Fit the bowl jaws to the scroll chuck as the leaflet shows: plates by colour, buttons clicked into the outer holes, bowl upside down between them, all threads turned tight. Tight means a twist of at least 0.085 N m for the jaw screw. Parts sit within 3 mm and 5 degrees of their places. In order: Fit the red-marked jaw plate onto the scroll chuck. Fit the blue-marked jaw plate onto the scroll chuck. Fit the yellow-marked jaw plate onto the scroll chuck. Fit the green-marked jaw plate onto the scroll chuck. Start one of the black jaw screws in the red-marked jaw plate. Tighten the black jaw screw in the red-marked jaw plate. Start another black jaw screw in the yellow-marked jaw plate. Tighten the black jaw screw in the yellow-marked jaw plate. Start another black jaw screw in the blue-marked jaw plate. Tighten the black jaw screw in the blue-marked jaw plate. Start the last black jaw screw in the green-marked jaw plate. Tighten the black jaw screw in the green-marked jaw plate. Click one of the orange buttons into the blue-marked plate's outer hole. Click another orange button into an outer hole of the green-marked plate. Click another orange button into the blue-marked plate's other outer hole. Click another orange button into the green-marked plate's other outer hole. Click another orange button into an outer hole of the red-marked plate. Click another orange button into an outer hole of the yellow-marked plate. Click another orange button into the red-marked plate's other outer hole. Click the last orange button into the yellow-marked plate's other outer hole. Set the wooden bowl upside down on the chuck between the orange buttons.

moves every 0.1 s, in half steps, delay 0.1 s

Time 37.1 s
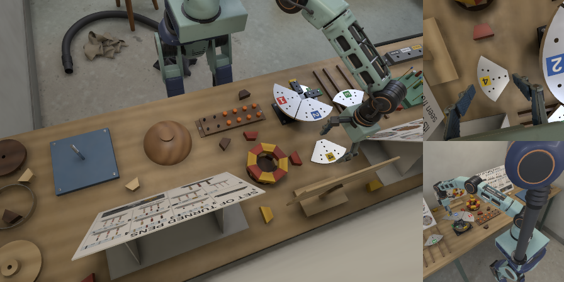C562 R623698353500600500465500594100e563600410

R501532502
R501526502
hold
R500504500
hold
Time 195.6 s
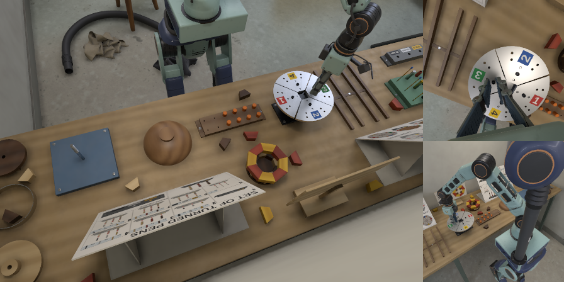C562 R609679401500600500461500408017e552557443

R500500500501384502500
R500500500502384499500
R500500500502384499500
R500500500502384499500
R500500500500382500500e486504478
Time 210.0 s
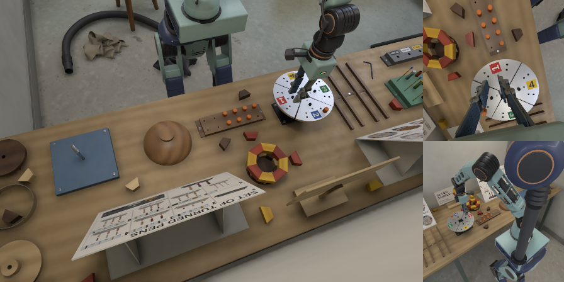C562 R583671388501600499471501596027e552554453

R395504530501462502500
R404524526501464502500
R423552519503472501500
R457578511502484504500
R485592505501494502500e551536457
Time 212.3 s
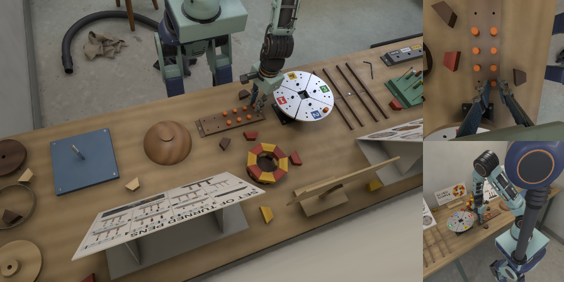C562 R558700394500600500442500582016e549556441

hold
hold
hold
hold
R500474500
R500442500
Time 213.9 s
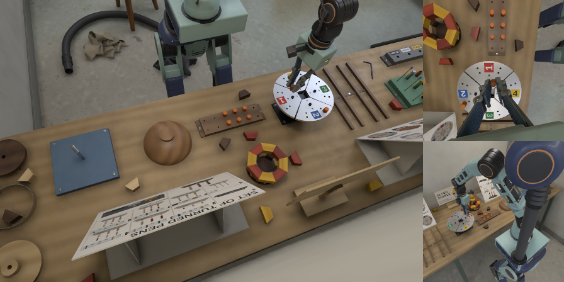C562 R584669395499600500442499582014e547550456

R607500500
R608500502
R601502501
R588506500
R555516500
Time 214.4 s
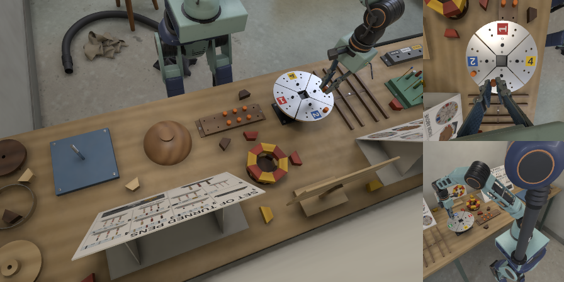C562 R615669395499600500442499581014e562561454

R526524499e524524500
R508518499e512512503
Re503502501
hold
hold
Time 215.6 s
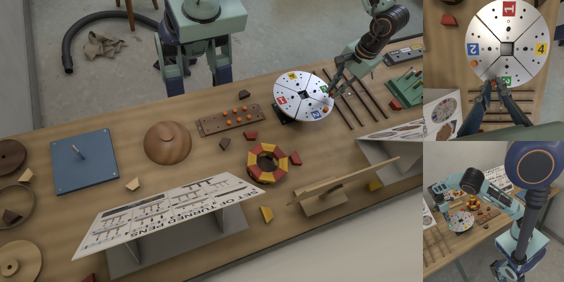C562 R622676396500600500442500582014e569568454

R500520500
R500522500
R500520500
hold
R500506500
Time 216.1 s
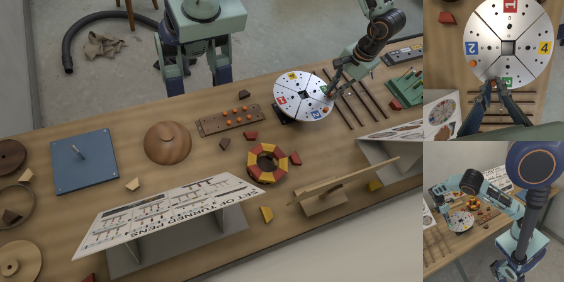C562 R622678396500600500442500582014e570569453

R500498500
hold
hold
hold
R500496500
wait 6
R500500500
hold
hold
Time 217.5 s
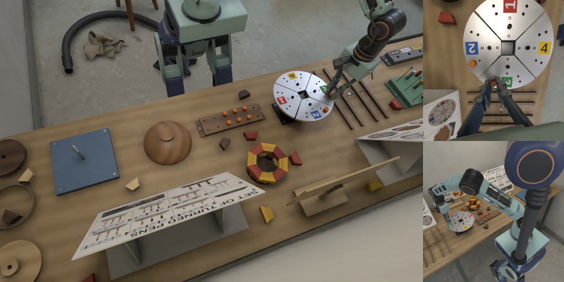C562 R622678396500600500442500582014e570569453

hold
R500500500500500500513
hold
hold
hold
hold
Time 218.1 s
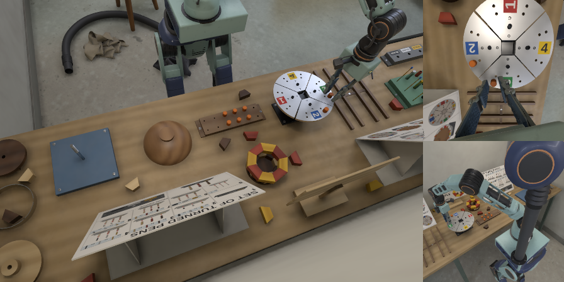C562 R622678396500600500442500582028e570569453

hold
R491476500
R479454496
R445462490
R411488483
R393500478
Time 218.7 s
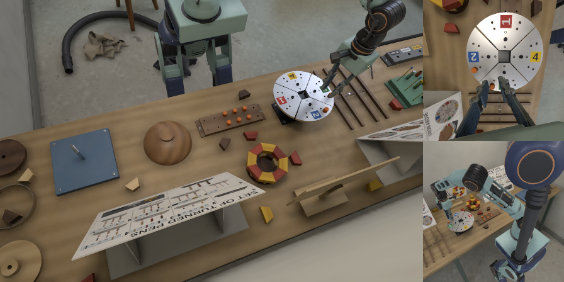C562 R614672394500600500442500581028e565564454

R392500479
R394500480
R394500480
R394498480
R394500480
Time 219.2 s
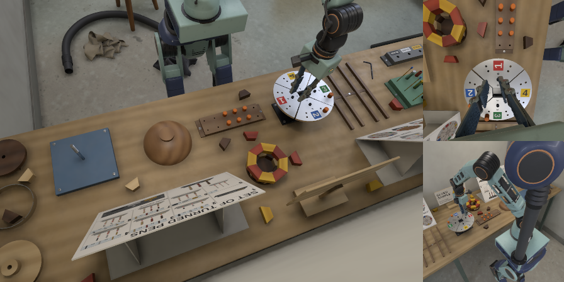C562 R585672388501600500442500581028e551554452

R394504480
R399512480
R406534481
R418556484e503512468
R445574490
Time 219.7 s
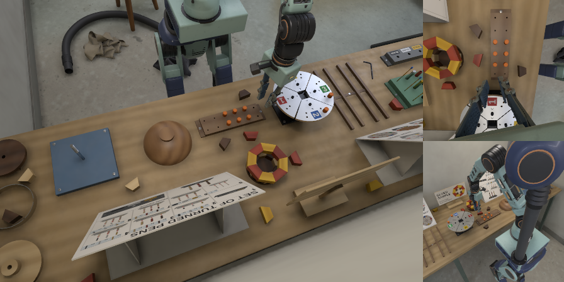C562 R558677383501600500442500581028e541549447

R466584493
R484576498
R496560500
R500546500
R500534500
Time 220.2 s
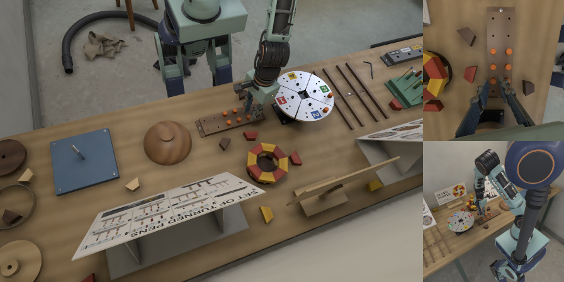C562 R552696382500600500442500581028e546557436

R500518500
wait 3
R500500500
hold
hold
R500502500
hold
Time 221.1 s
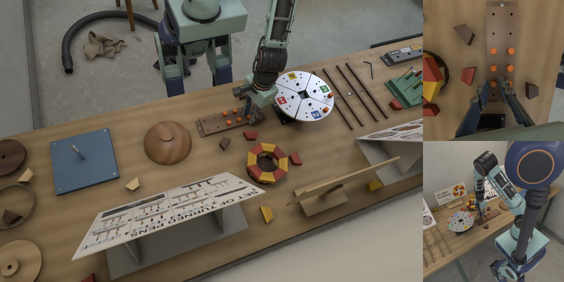C562 R552699381500600500442500582028e548559433

hold
R500500500500500500472
hold
hold
hold
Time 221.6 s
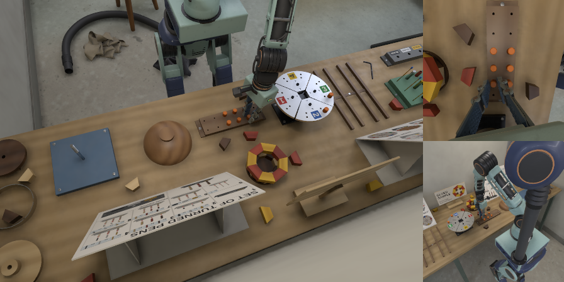C562 R552700381500600500442500582016e548559433

hold
hold
hold
hold
R500472500
R502442499
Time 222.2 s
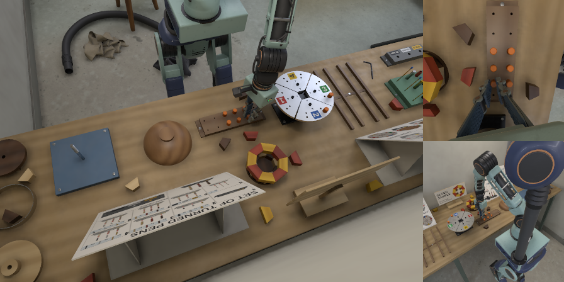C562 R552699381500600500442500582014e548559433

R511416500
R522402495
R542406490
R564418487
R586444481
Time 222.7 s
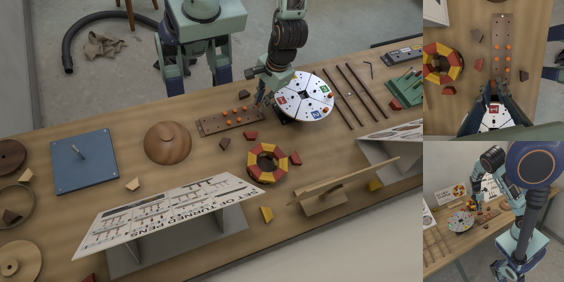C562 R559676380500600500442500582014e542551445

R598466478
R608486476
R608498478
R602502478
R590504481
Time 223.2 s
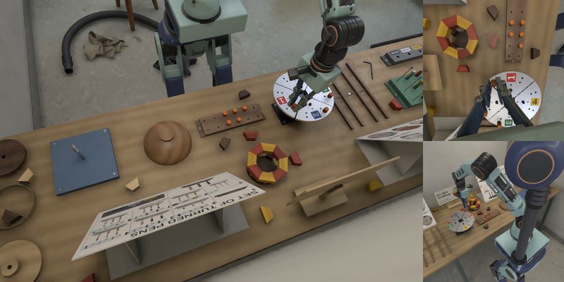C562 R586669374499600501442499582014e552557445

R559516489
R528524494
R507518497
hold
hold
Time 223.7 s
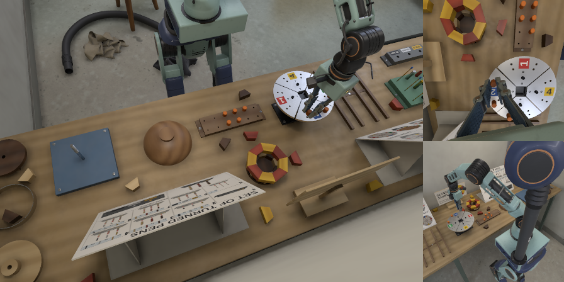C562 R596673372500600500442500582014e560564441

R500500500
hold
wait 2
R507512501
R512522503
R510526502
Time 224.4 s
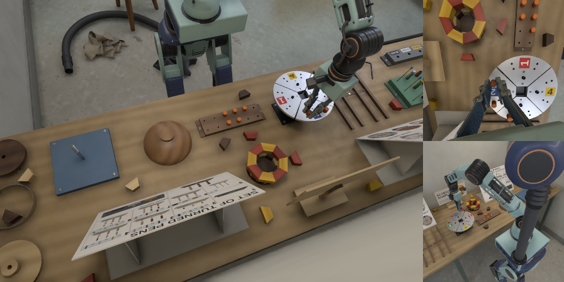C562 R597675372500600500442500581014e560564441

R503520501
R500518500
R500522500
R500520500
hold
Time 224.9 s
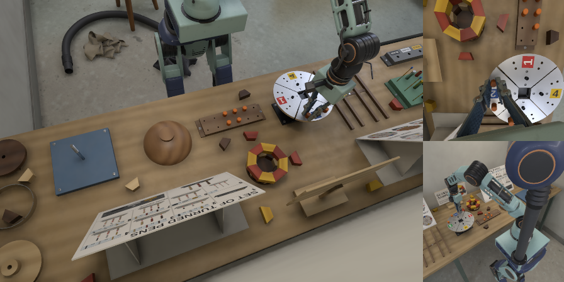C562 R598678373500600500442500582014e562566440

R500506500
R500498500
R500496500
hold
hold
R500496500500500500513
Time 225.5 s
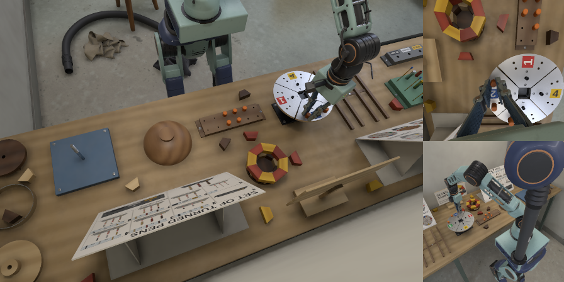C562 R598678373500600500442500581014e562566440

hold
R500498500
hold
hold
hold
R493476503
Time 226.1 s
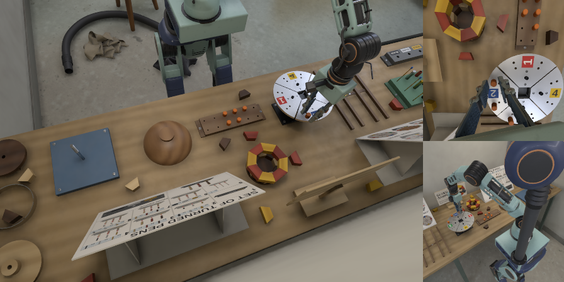C562 R598678373500600500442500581028e562566440

R477458508500498500500e481474522
R442466522500492500500
R412488533500486500500
R396498538500484500500
R393500539501484502500
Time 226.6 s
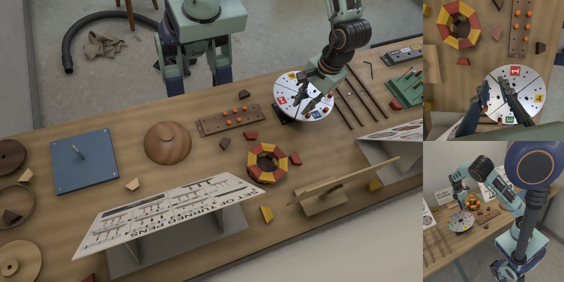C562 R587672377500600500438500578028e554558445

R395502541501484502500
R399508539501484502500
R404526535501486502500
R412550533503488501500
R435574525503490501500
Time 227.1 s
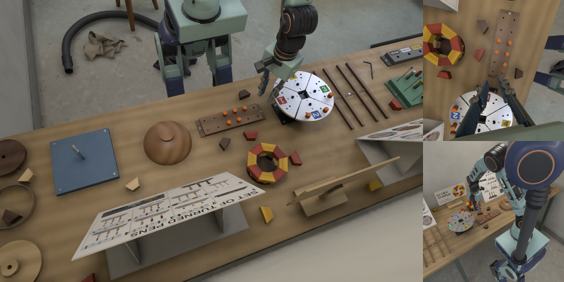C562 R559674387500600499427501568028e538547450

R459588516501494502500
R481580506
R493564503
R498548501
R500538500
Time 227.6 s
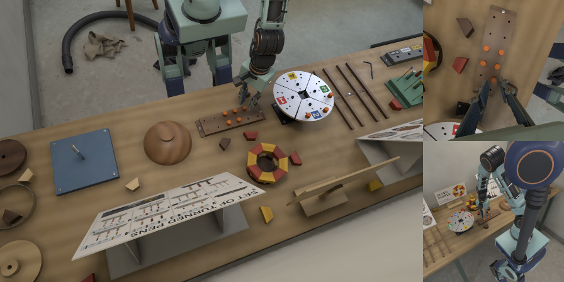C562 R549694391500600500424500564028e541552440

R500522500500498500500
hold
hold
hold
hold
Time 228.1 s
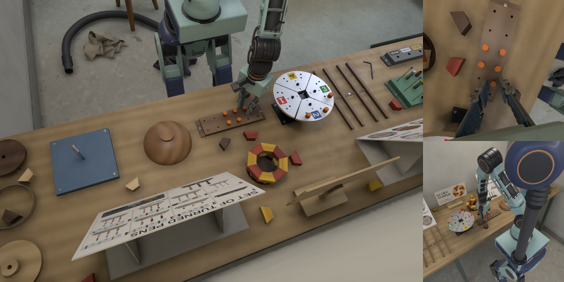C562 R548700391500600500423500564028e543555436

hold
hold
R500500500500500500472
hold
hold
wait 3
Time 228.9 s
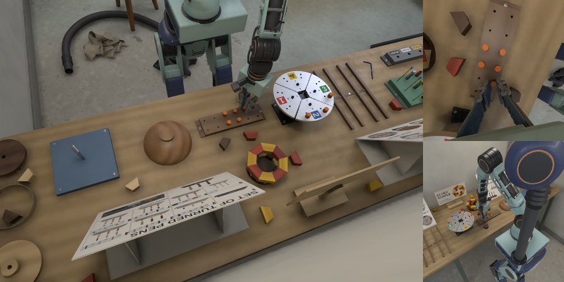C562 R548700391500600500423500564015e543555436

hold
hold
R500472500
R503442501
R509414505
R520402506
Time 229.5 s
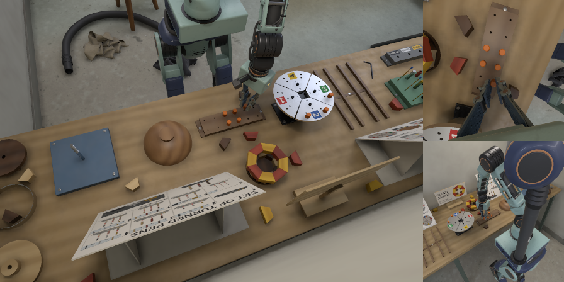C562 R549694391500600500423500564014e541552440

R542406512
R565420517
R583444524
R598464528
R607484529e538510520
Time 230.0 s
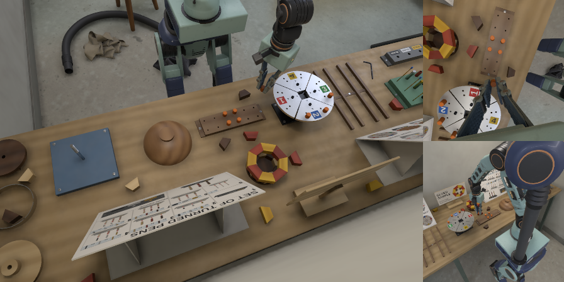C562 R562671395500600500423500564014e534544455

R606496531e549516517
R606500531499500498500
R606500531
R604502532
R604502532
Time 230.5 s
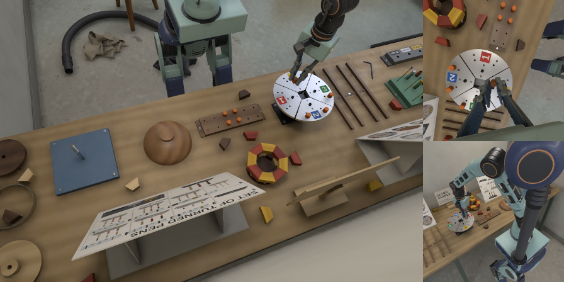C562 R590669403499600500423500564014e546549460

R598502528
R588504526
R558516518
R527524507
R507518501
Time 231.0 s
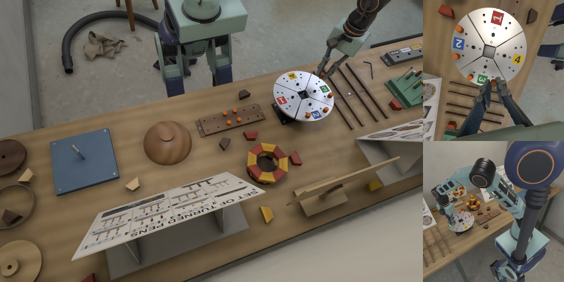C562 R614671411499600500423499564014e559557462

hold
hold
hold
hold
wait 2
R502510505
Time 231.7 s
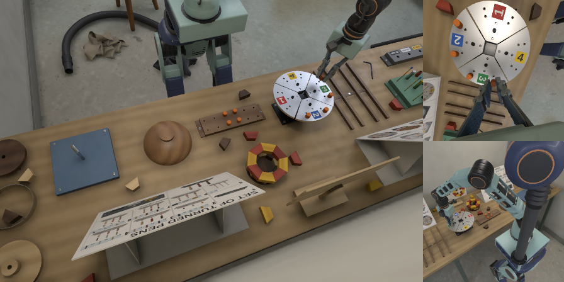C562 R615673411500600500423500564014e560557461

R507522510
R506524508
R501520502
R500518500
R500522500
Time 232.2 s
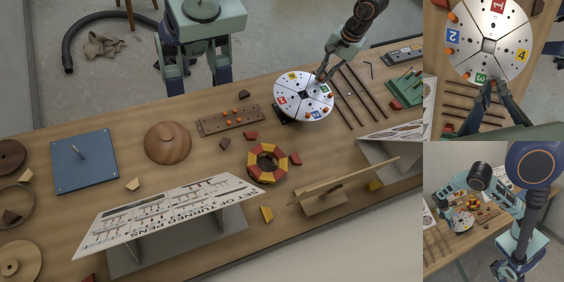C562 R616677412500600500423500564014e561559461

R500520500
R500512500
R500504500
R500498500
R500496500
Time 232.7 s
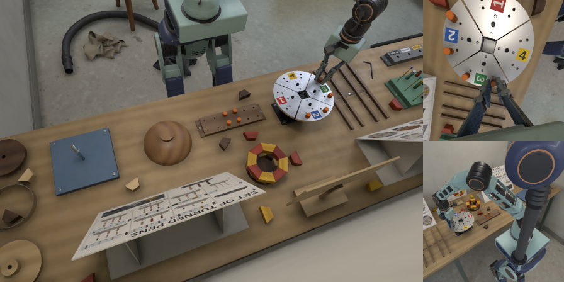C562 R616678412500600500423500564014e562559461

hold
hold
R500496500500500500513
hold
hold
hold
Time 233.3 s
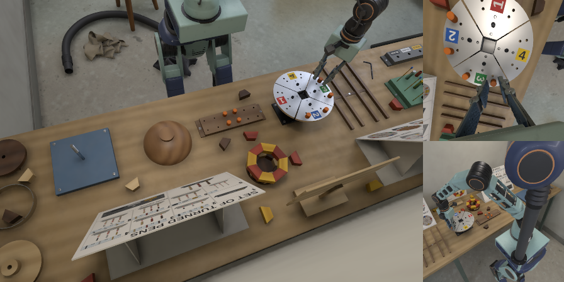C562 R616677412500600500423500564028e562559461

hold
hold
R494478496
R481458491
R451466478
R420488464
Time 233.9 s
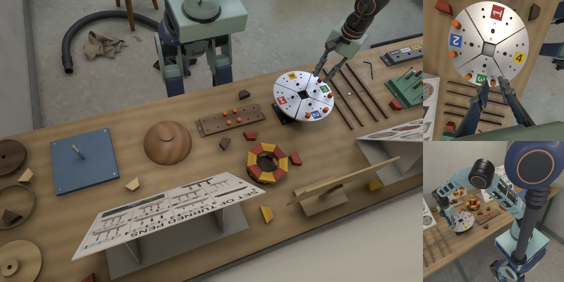C562 R613672411500600500423500564028e559557461

R406500457
R403500456
R406500457
R405500455e468486483
R403500456e469488485
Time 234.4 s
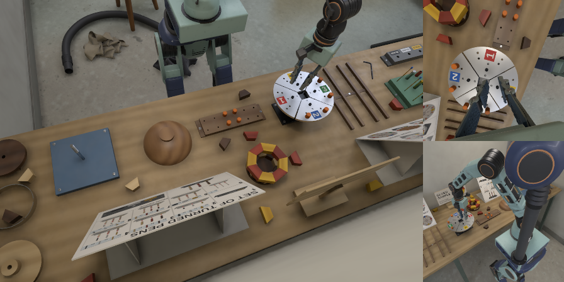C562 R588672399500600500423500564028e547550457

R404500458
R406500457
R403500454
R405506455
R406516457
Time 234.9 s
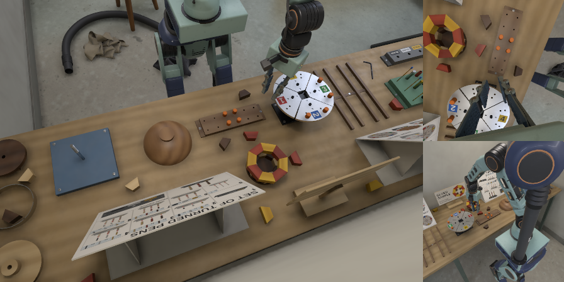C562 R562672387500600500423500564028e538547452

R417538463
R429560468
R451576478
R472582486500500500500
R487574495
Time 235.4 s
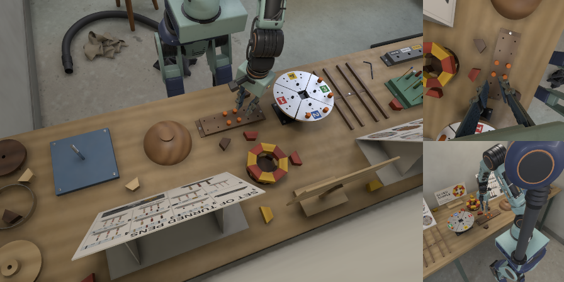C562 R543686379500600500423500564028e537551439

R495558498
R500542500
R500534500
R500520500
R500506500
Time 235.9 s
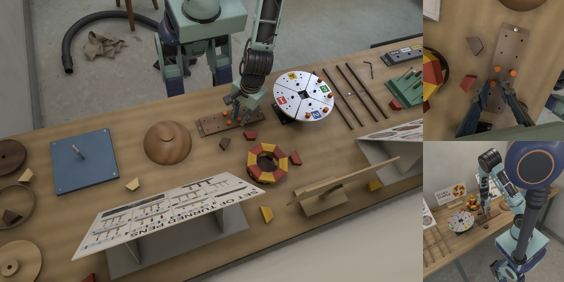C562 R542699378500600500423500564028e541558429

hold
hold
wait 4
R503500501
hold
hold
